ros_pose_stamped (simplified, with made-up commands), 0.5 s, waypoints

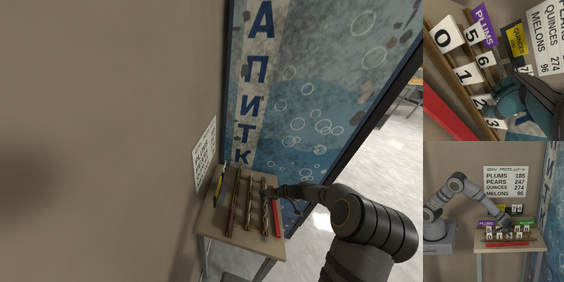R 520 35 57, 37 6 -93, -2 100 5, 19, tips 13 24 105, 18 55 105, 3 56 106. Base. Camera 25 184 709, 79 23 -57, 28 -96 0
pose: {position: {x: 0.5195, y: 0.0353, z: 0.0572}, orientation: {x: -0.006, y: 0.982, z: 0.029, w: 0.188}}
gripper: {position: 0.0191}
thumb: {thumb_x: 0.0126, thumb_y: 0.0236, thumb_z: 0.1049}
index: {index_x: 0.0178, index_y: 0.0548, index_z: 0.1055}
middle: {middle_x: 0.0033, middle_y: 0.0558, middle_z: 0.1059}
base: {forward: 0.0000, left: 0.0000, turn_left: 0.000}

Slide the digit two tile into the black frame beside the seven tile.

pose: {position: {x: 0.5192, y: 0.0353, z: 0.0569}, orientation: {x: -0.006, y: 0.982, z: 0.029, w: 0.188}}
gripper: {position: 0.0002}
thumb: {thumb_x: 0.0126, thumb_y: 0.0343, thumb_z: 0.1040}
index: {index_x: 0.0178, index_y: 0.0455, index_z: 0.1046}
middle: {middle_x: 0.0033, middle_y: 0.0450, middle_z: 0.1050}
base: {forward: 0.0000, left: 0.0001, turn_left: 0.000}
